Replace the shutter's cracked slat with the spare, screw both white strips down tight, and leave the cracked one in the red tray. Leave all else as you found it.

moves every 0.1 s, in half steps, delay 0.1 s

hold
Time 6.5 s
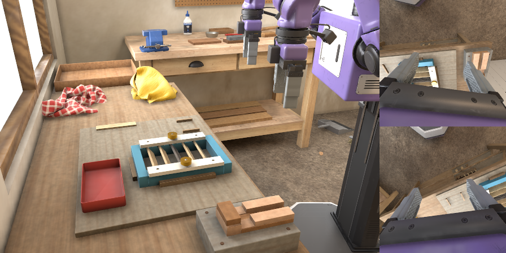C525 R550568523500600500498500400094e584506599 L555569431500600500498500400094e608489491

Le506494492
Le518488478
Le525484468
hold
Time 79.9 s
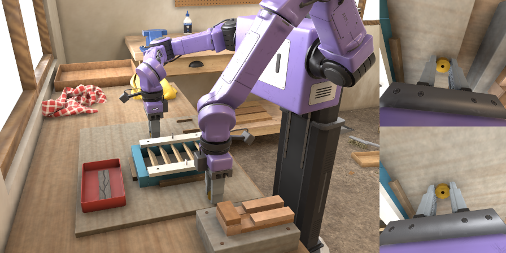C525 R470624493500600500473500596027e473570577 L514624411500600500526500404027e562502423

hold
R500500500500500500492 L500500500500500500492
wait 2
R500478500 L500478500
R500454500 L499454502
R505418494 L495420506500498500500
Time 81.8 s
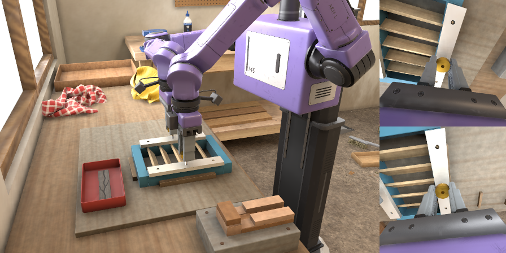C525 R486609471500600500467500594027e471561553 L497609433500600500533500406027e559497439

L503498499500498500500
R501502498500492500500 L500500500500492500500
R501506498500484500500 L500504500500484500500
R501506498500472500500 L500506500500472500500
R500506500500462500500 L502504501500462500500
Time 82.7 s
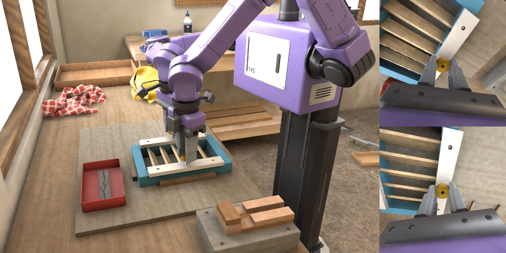C525 R487610471500600500438500579027e472564553 L497610433500600500562500421027e558497444

R500508500500454500500 L500508500500452500500
R500512500500454500500e505526498 L500510500500454500500
R500512500500460500500e506528496 L500512500500462500500
R500510500500470500500 L500512500500472500500
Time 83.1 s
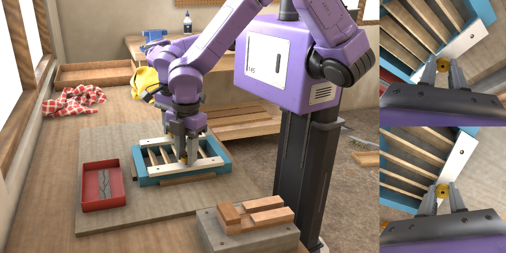C525 R486612471500600500417500556027e472569553 L497611433500600500583500444027e555498448

R500508500500484500500 L500508500500484500500
hold
R502500501500498500500
hold
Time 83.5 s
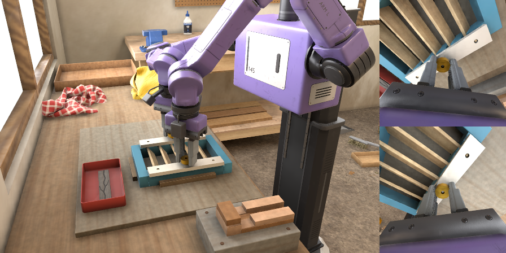C525 R486613471500600500413500550027e473570553 L497612433500600500587500450027e555498449

hold
R502500501500548500500 L503500499500546500500
R502500501500594500500e494472504 L503500499500594500500
R500500500500630500500 L503500499500630500500e514502431
R500500500500638500500 L502500501500638500500
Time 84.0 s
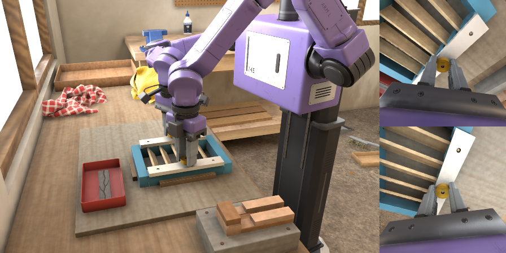C525 R486613471500600500434500575027e472568553 L497612433500600500565500424027e555498446

R500500500500640500500e494458504 L502500501500640500500
R500500500500640500500 L502500501500640500500
R500500500500640500500e497462496 L502500501500640500500
R502500501500640500500 L502500501500640500500
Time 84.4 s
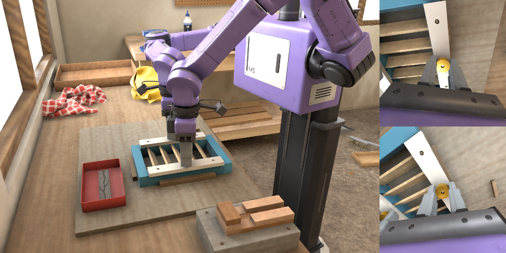C525 R486613471500600500514500599027e471560553 L497612433500600500486500401027e558499433

R502500501500640500500e499462497 L501500503500640500500
R502502501500640500500 L501500503500640500500
R502502501500640500500e502458496 L501500503500640500500
R502502501500640500500e503462495 L503500504500640500500
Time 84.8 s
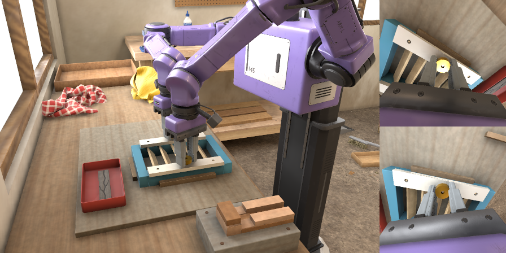C525 R486613471500600500584500554027e471553553 L497613433500600500416500445027e561504421

R502502501500640500500 L503500504500640500500
R502502501500640500500e505460494 L503500504501640498500e513550437
R502502501500638500500 L503500504501640498500
R502502501500638500500e509456491 L503500504501640498500
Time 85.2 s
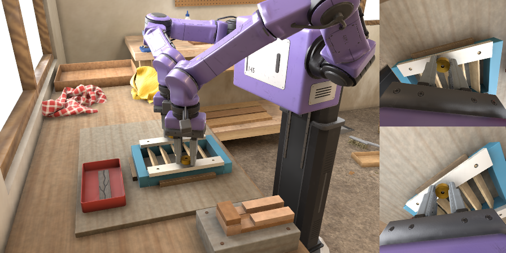C525 R486613471500600500596500472027e472545552 L497613433500600499404500527027e564511410

R502502501500640500500e510458489 L504500502501640498500
R502502501500640500500 L504500502501640498500
R502502501500640500500e513458488 L505500503501640498500
R502502501500640500500 L505500503501642498500
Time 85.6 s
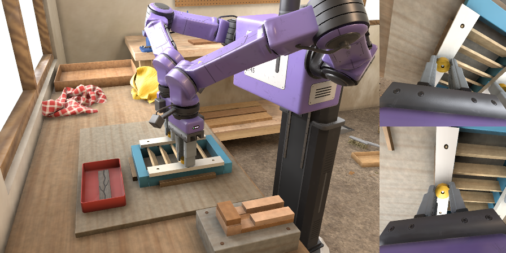C525 R486613471500600500532500405027e474535551 L497613433499600500467500595027e566522401

R503502499500640500500e518456487 L505500503501642498500
R502502501500632500500 L504500500501632498500
R502502501500592500500e513474488 L504500500501592498500
R502502501500546500500 L504500500499548497500
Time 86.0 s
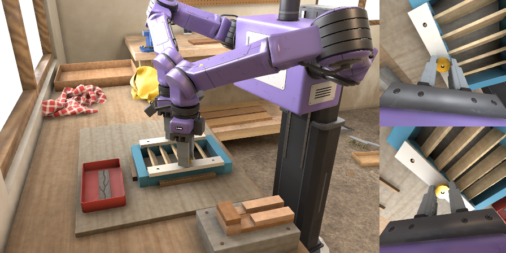C525 R486613471500600500456500410027e477527549 L497613433499600500543500590027e567529397

hold
hold
hold
R502498501500500500500 L502498501500500500500
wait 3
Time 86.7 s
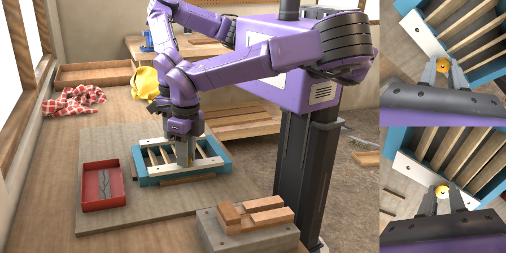C525 R486613471500600500450500413027e477527549 L497613433500600500550500587027e567529396

R502498501500500500500 L502498501500500500500
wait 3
R502498501500492500510 L502498501500492500510
R502500501500450500500 L502500501501450498500
R502502501500404500500e485536508 L504500500501406498500
R500504500500374500500e481548511 L503502499499374497500
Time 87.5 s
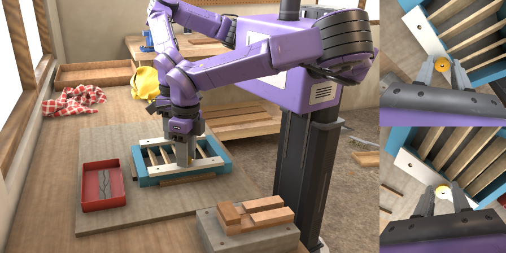C525 R487613471500600500465500406037e477527549 L497612433500600500535500594037e567528397

R498502499500364500500e480554513 L500500500498362499500
R500500500500360500500 L500500500500360500500
R500500500500360500500e487546509 L500500500499360502500
R500500500500360500500e488548505 L502500501500360500500
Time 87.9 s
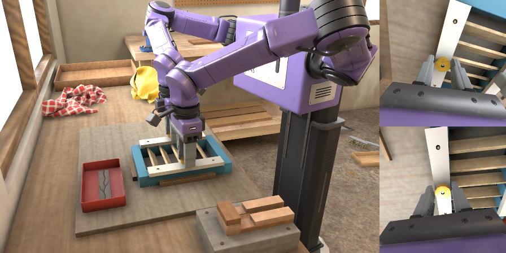C525 R486613471500600500546500411037e474535551 L497613433500600500454500589037e566521401

R500500500500360500500e489550508 L500500500500360500500
R499500502500360500500 L500500500500360500500
R499500502500360500500e493546505 L500500500500362500500e489458548
R500500500500362500500 L500498500500362500500
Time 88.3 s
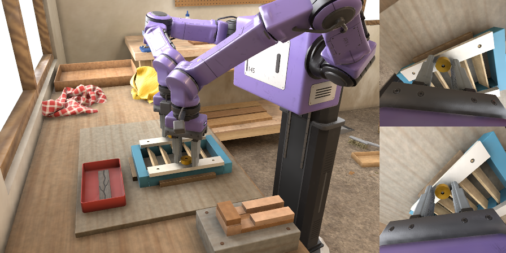C525 R486613471500600500597500476037e472544552 L497613433500600500403500524037e564513409

R500500500500362500500e496548504 L500498500500360500500
R500500500499360502500 L500498500500360500500
R500500500499360502500e499548502 L500500500501360498500
R500500500500360500500 L500500500501362498500
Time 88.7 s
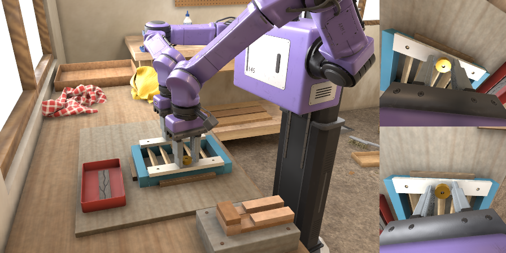C525 R486613471500600500575500566037e471553553 L497613433500600500425500434037e561504422

R500502500500360500500e501544503 L500500500500362500500
R500500500500360500500e503542499 L500498500500362500500
R500500500500360500500 L500498500500360500500
R502500501500362500500e505544498 L500500500500360500500
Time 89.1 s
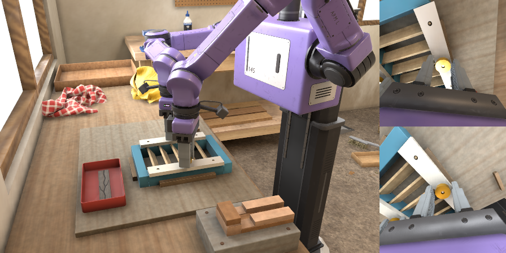C525 R486613471500600500510500600037e471559553 L497613433500600500490500400037e559500432

R500500500500362500500 L500500500500360500500
R500502500500360500500e508546497 L500500500500362500500
R500500500499368502500 L500500500500370500500
R500500500500408500500 L500500500500410500500
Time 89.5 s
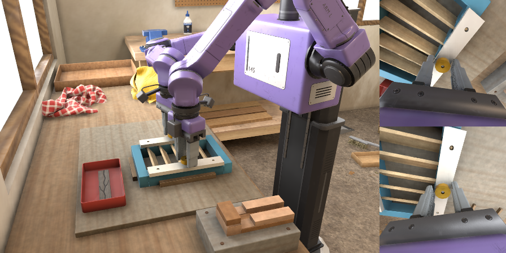C525 R486613471500600500431500573037e472566553 L497613433500600500569500428037e555498444

R503498499500462500483e503514499 L500500500500462500483
R501500498500534500500 L500500500500534500500
R503500499500590500500e496478500 L501500498500590500500
R501500498500626500500 L501500498500626500500
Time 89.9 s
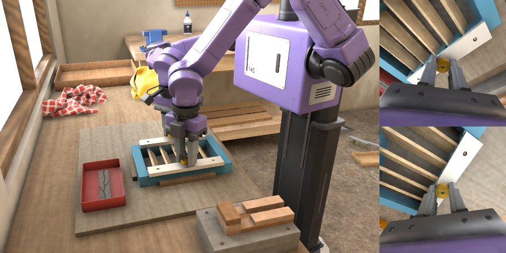C525 R486613471500600500421500562027e473569553 L497613433500600500579500439027e554498449

R501500498500638500500e493460505 L500500500500638500500
R500500500500640500500 L500500500500640500500e514510422
R500500500500640500500e496460500 L499500502500640500500
R500500500500640500500 L499500502500640500500
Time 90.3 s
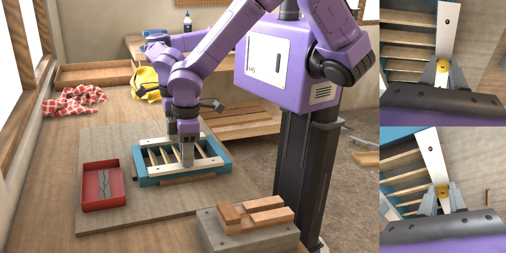C525 R486613471500600500492500600027e471562553 L497613433500600500508500400027e557499437

R500500500500640500500e497456501 L499500502500640500500
R500500500500640500500e499462497 L501500503500640500500
R500500500500640500500 L501500503500640500500
R502500501500640500500e502458496 L501500503500640500500
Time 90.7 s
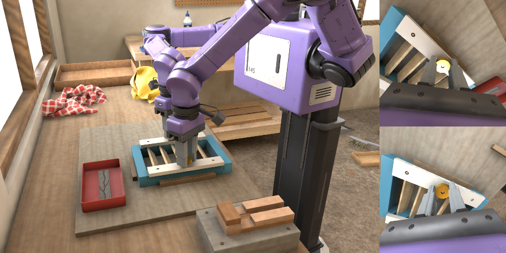C525 R486613471500600500570500571027e471555553 L497613433500600500430500429027e560503424

R502500501500640500500e503460495 L501500503501640498500
R502500501500640500500 L503500504501640498500
R502502501500640500500e505458494 L503500504501640498500
R502502501500640500500 L503500504501640498500
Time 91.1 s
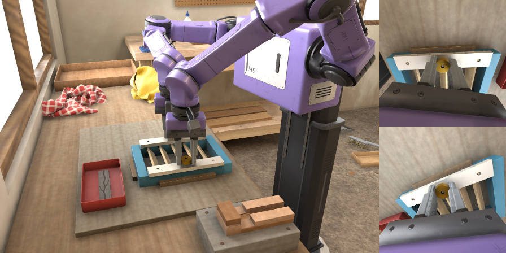C525 R486613471500600500600500493027e471547553 L497613433500600500400500507027e563509413

R502502501500640500500e509456491 L503500504501640498500
R502502501500640500500e510458489 L503500504501640498500
R502502501500640500500e511462487 L503500504501640498500
R502502501500640500500 L504500504501640498500
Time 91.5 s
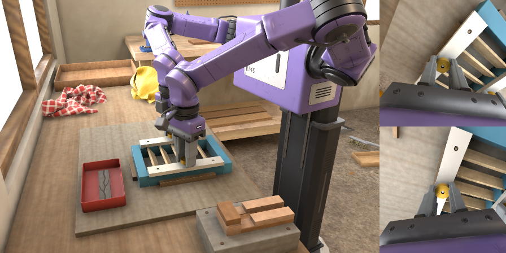C525 R486613471500600500560500420027e473539551 L497613433500600500440500580027e565517404

R502502501500640500500e515454487 L505500503501640498500
R503502499500638500500 L505500503501640498500
R503502499500632500500e518458487 L504500502501632498500e506546474
R503502499500592500500 L504500502501592498500
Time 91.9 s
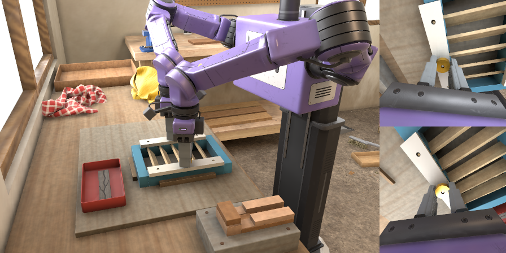C525 R486613471500600500479500402027e475530550 L497613433500600500521500598027e566525399

L504500500501546498500
hold
R503502499500502500500
hold
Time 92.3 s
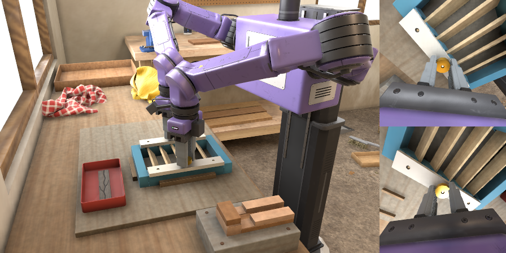C525 R486613471500600500451500413027e477527548 L497613433500600500549500587027e567530396

hold
L501500498500500500500
hold
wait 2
R503502499500450500510 L503500499501450498510
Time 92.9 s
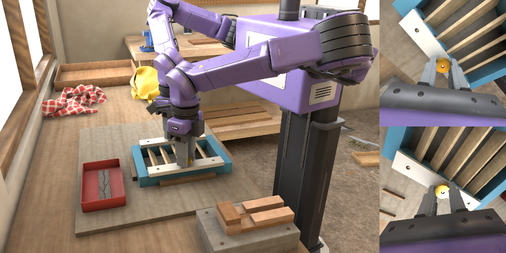C525 R486613471500600500450500413027e477526548 L497613433500600500550500587027e567530396

R503502499500402500500e484536510 L504500500501402498500
R503500499500368500500e479550514 L504500500501368498500
R500498500500362500500 L503500504500360500500
R499500502500360500500e484550510 L501500503498360499500
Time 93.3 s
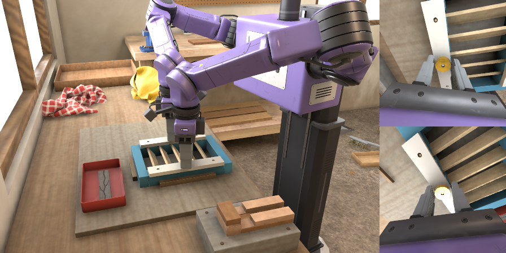C525 R487613471500600500515500401037e474533550 L497613433500600500485500599037e566523400

R499500502500360500500e486550511 L501500503500360500500e490456533
R500500500500360500500 L500500500500360500500
R500500500500360500500e490546506 L500500500500360500500
R500500500500360500500e492548503 L500498500500360500500
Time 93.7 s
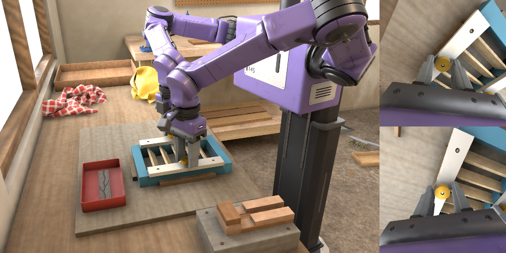C525 R487613471500600500579500438037e473540551 L497613433500600500421500562037e565517404

R500500500500360500500 L500498500500362500500
R500500500500362500500e495544506 L500498500500362500500
R500500500499362502500e496544503 L500500500500362500500
R500500500499360502500e497548501 L500500500500360500500
